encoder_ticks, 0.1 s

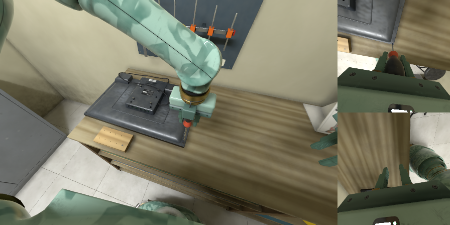R joints 100 81 -73 136 -123 125 102, 355 -328 968, -1 1 -100, -100 0 1, 30. L joints 136 6 -120 111 132 -65 100, 415 -4 924, 5 -2 -100, -11 -99 2, 35. Torso joints 236. Base. Head 11 53. Camera 184 15 1261, 59 12 -80, 20 -98 0
3189,2974,1215,3596,650,3468,3207,30,3601,2116,679,3305,3552,1303,3187,35,236,0,0,2048,2178,2649

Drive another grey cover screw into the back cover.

3189,2974,1215,3596,651,3467,3207,30,3669,2061,615,3298,3616,1374,3470,0,236,0,0,2048,2178,2648
